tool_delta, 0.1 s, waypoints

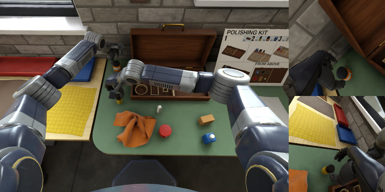R -136 577 369, 0 100 0, -84 0 54, 47, tips 15 16 124, 24 77 125, 7 78 125, -10 40 66, -21 39 59. L -167 591 608, 1 100 0, -20 0 -98, 40, tips 15 -9 124, 15 -85 126, 6 -44 74, -10 -40 66, -22 -39 60. Base. Head 0 59. Camera 676, 0 86 52, 100 0 0

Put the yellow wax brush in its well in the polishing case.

R500500530500500500489t500505500i500494500m500494500r500500500l500500500 L500499500500500500501t500500500i500500500m500500501r500500500l500500500 B500500500 E498496
